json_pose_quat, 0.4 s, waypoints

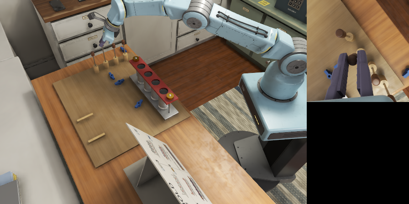R 820 -267 1024, 58 2 -81, 3 -100 0, 14. Camera 640 693 1703, -4 -64 -76, -100 7 -2
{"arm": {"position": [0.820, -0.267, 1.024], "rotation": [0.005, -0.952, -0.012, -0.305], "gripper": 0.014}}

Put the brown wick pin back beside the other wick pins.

{"arm": {"position": [0.819, -0.268, 0.998], "rotation": [0.009, -0.953, -0.011, -0.302], "gripper": 0.008}}
